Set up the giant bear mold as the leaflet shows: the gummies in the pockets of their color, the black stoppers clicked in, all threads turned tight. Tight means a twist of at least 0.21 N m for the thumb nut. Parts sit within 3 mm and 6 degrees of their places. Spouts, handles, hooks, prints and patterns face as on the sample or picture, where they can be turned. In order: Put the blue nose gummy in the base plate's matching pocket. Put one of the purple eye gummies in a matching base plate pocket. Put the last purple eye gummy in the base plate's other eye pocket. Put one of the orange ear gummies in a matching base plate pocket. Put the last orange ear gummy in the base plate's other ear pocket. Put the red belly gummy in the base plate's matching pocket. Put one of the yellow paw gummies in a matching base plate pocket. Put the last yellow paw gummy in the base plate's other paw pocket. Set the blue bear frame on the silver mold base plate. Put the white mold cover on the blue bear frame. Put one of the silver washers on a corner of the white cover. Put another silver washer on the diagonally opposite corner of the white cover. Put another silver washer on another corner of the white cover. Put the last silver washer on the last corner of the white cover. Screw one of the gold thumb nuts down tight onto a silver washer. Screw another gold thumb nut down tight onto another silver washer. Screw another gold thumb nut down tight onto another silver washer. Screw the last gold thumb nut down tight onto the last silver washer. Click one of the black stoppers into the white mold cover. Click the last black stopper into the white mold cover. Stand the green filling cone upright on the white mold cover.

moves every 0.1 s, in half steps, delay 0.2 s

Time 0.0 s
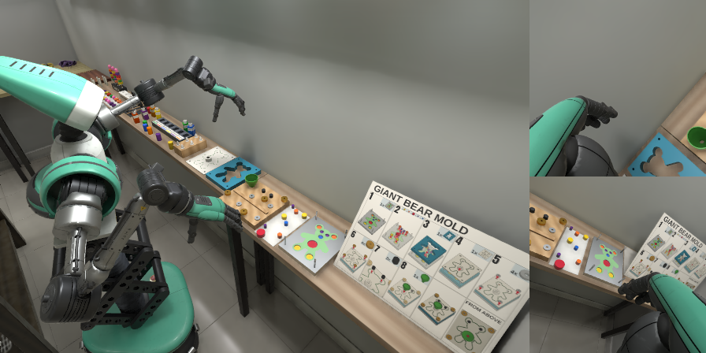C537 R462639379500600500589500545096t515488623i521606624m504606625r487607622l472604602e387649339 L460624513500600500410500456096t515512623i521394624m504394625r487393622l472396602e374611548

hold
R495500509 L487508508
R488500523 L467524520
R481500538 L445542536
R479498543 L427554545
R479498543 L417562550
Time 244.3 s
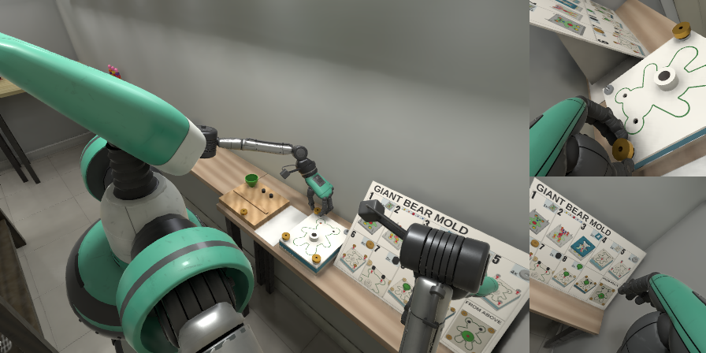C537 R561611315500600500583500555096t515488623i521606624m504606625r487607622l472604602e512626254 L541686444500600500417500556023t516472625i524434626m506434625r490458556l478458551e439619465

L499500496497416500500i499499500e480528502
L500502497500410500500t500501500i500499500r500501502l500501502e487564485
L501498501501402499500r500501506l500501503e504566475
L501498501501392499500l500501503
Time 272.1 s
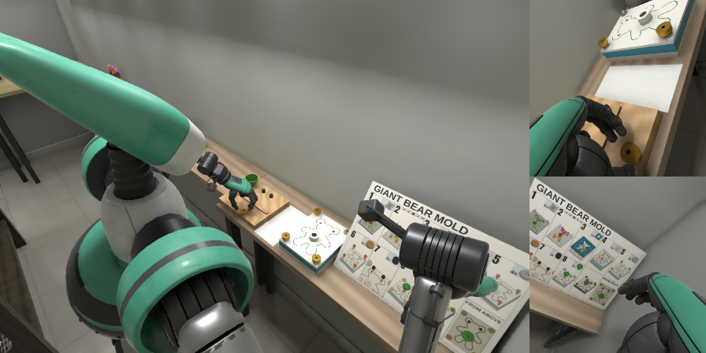C537 R561611315500600500583500555096t515488623i521606624m504606625r487607622l472604602e512626254 L473688452501600499400501494034t515478625i524429625m506429625r490460566l479461560e374601465

L500518500
L500526500
L500524500
L500516500
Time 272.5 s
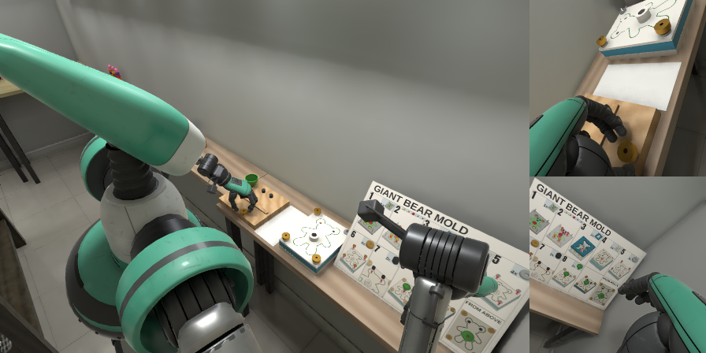C537 R561611315500600500583500555096t515488623i521606624m504606625r487607622l472604602e512626254 L473692452501600499400501494034t515478625i524429625m506429625r490460566l479461560e374604465

hold
hold
Lt500496500i500502500m500503500
Lt500494500i500504500m500505500
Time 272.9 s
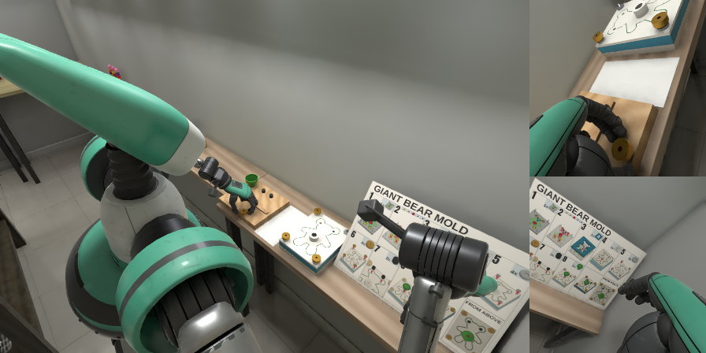C537 R561611315500600500583500555096t515488623i521606624m504606625r487607622l472604602e512626254 L473693452501600499400501494034t515478625i524429625m506429625r490460566l479461560e374606465

hold
Lt500495500i500504500m500505500
Lt500495500i500504500m500505500
Lt500500499m500501500
Lt500500499i500504500
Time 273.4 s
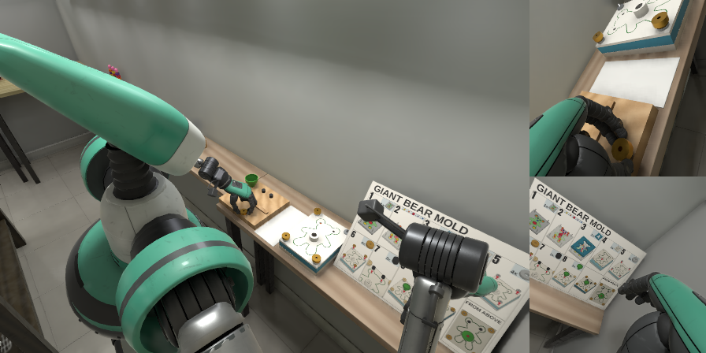C537 R561611315500600500583500555096t515488623i521606624m504606625r487607622l472604602e512626254 L473693452501600499400501494022t515472625i524435625m506435626r490460566l479461560e374606465

Lt501495499i499500500m500503499
Lt501489498i499501499m500505498r500500498l500500498
Lm500504499r500500497
L500496500i500503499m500504499l501500497
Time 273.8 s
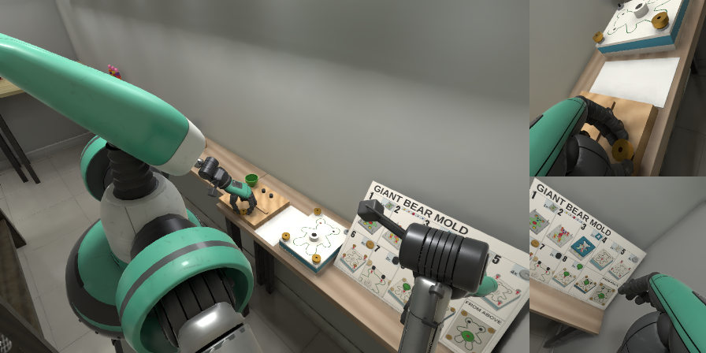C537 R561611315500600500583500555096t515488623i521606624m504606625r487607622l472604602e512626254 L473693452501600499400501494021t515471624i524435625m506435625r490460565l479461559e374606465

L501474499m500505498r500500497
L510450496500498500500r500500497l501499497
L536438487500494500500
L567444476500492500500r500500497l500500498
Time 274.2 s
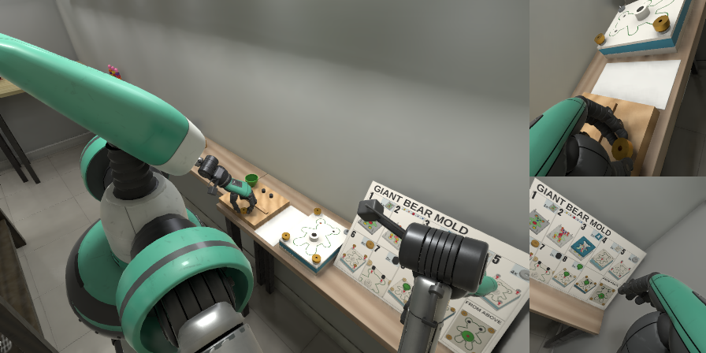C537 R561611315500600500583500555096t515488623i521606624m504606625r487607622l472604602e512626254 L474687452501600499400501493020t515470624i524435625m507435625r491460561l479460555e374603465

L590462468500490500500t500490497i499504499m499506498r500500497l500500498e543660488
L603480465500490500500t500489497m499507498l500500498e579670481
L610494464500492500500t500488497i499505499r499499498l500499498
L610498461500492500500
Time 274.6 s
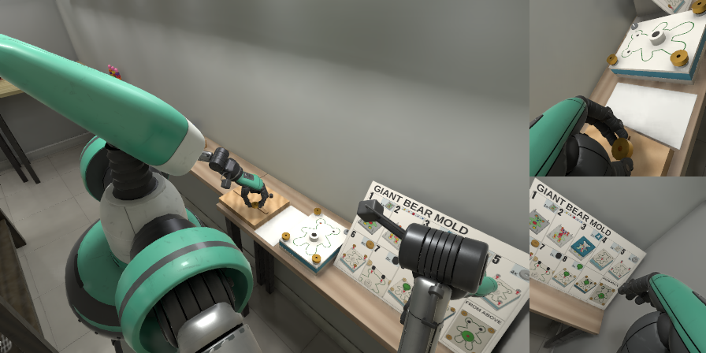C537 R561611315500600500583500555096t515488623i521606624m504606625r487607622l472604602e512626254 L489680447501600499401501487020t515470624i524435625m506435625r491460558l479460553e382628463

L609500460500492500500l500499499
L607498458501492499500m500507497r500499499l500499499
L607498461501492499500
L607500461501492499500
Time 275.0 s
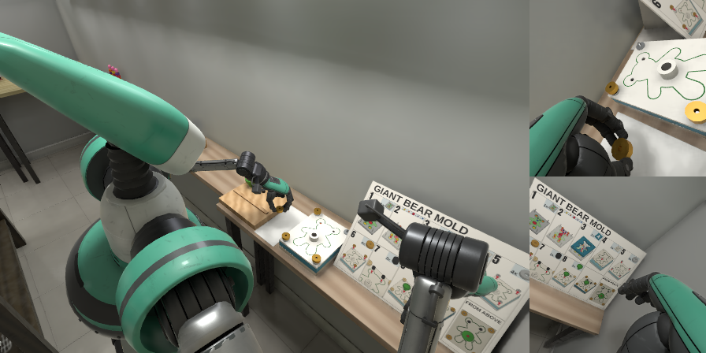C537 R561611315500600500583500555096t515488623i521606624m504606625r487607622l472604602e512626254 L514680438500600499402500482020t515470624i524435625m506435626r490459557l478459552e406648457

L607500461501492499500r500498499
L606500462501492499500
L606500462499492499500
L606502462499490499500
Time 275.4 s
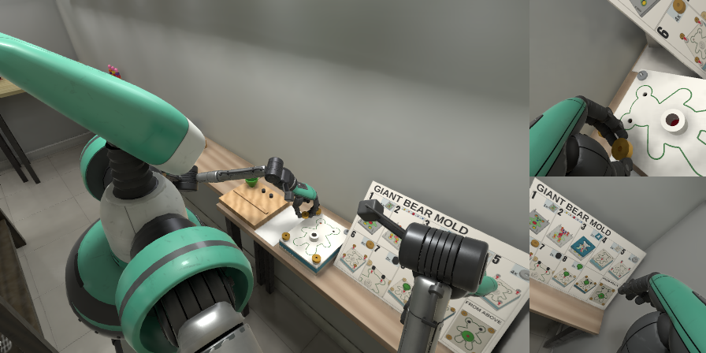C537 R561611315500600500583500555096t515488623i521606624m504606625r487607622l472604602e512626254 L533680431500600500403500477020t515470624i524435625m506435625r490457556l478459551e430652449

L607502464500490497500
L603502465501492499500
L582508472501494499500
L558516481500494497500
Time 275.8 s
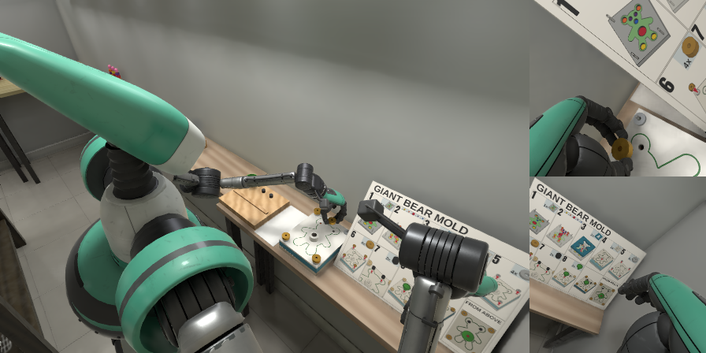C537 R561611315500600500583500555096t515488623i521606624m504606625r487607622l472604602e512626254 L555680423500600499404500472020t515470624i524435625m506435625r490457556l478459551e450648438

L529516493
hold
L500502503
hold
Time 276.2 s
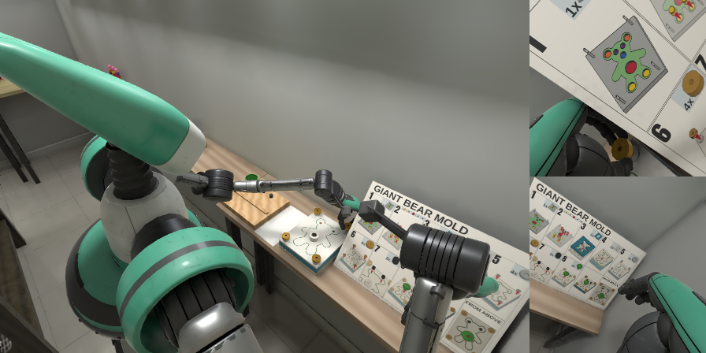C537 R561611315500600500583500555096t515488623i521606624m504606625r487607622l472604602e512626254 L563682420501600499405500469020t515470624i524435625m506435625r490457556l478459551e457646433

hold
hold
hold
L499500501
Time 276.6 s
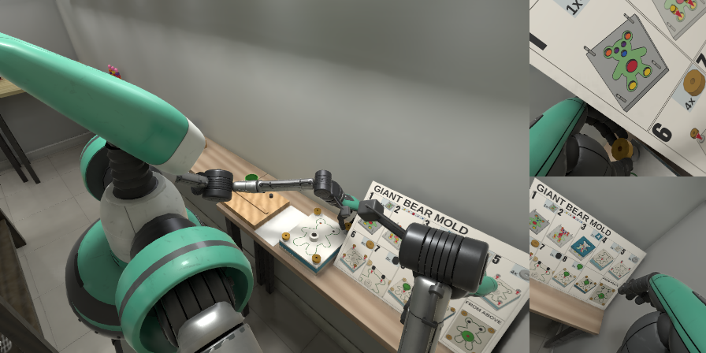C537 R561611315500600500583500555096t515488623i521606624m504606625r487607622l472604602e512626254 L563682420501600499405501469020t515470624i524435625m506435625r490457556l478459551e456646433

hold
hold
L500500500
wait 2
L500502500t499489497
L500508500
L500510500
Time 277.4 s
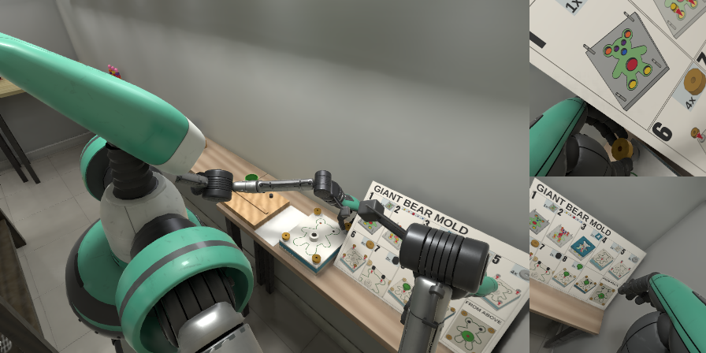C537 R561611315500600500583500555096t515488623i521606624m504606625r487607622l472604602e512626254 L563682420501600499405501469020t515470624i524435625m506435625r490457556l478459551e456646433

L500510500
L500512500
L500514500
hold
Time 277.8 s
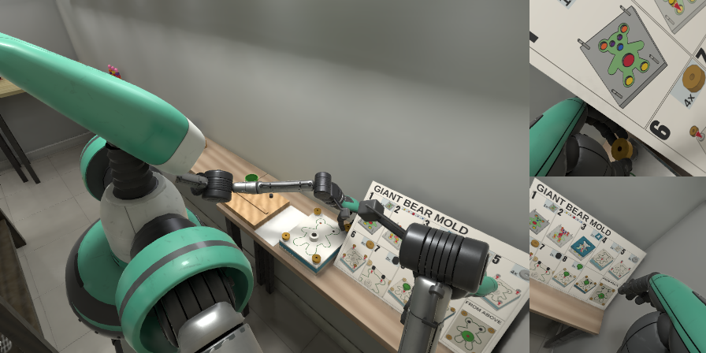C537 R561611315500600500583500555096t515488623i521606624m504606625r487607622l472604602e512626254 L563684420501600499405501469017t514469624i524436625m506436625r490457556l478458551e456647432

hold
hold
L500504503500514500500
L499504501500534500500e494492524
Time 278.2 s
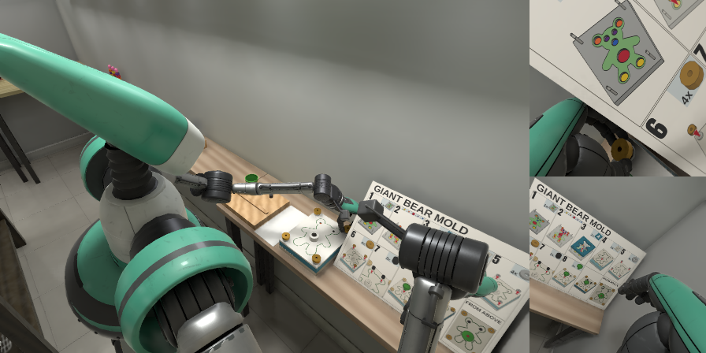C537 R561611315500600500583500555096t515488623i521606624m504606625r487607622l472604602e512626254 L563685420501600499405501469019t514471624i524436625m506435625r490457556l479458551e456647432

L499504501500568503500t501488497
L500504503500594503500
L500504503500604500500
L500504503499596499500
